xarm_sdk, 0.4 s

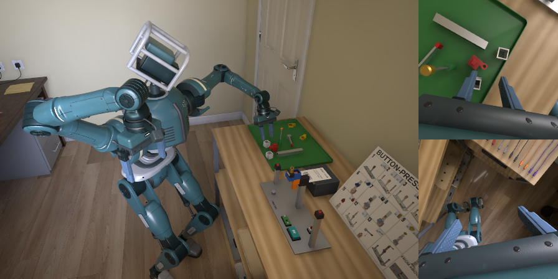R 328 -351 436, 0 0 -100, 0 -100 0, 110. L 346 439 92, 28 -14 -95, -47 -88 -1, 44. Base. Camera 824 -741 916, -49 67 -56, 82 57 -4
right.set_servo_cartesian([328.2, -350.8, 436.4, 180.0, 0.0, -0.1])
right.set_gripper_position(850)
left.set_servo_cartesian([345.8, 439.0, 91.8, -179.6, -18.6, -28.1])
left.set_gripper_position(337)
base.move(0.0, 0.0, 0.0)

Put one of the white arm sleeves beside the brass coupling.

right.set_servo_cartesian([328.2, -350.9, 436.5, 180.0, 0.0, 0.0])
left.set_servo_cartesian([317.3, 478.3, 68.2, -179.5, -20.3, -26.4])
base.move(0.1, 0.0, 0.0)
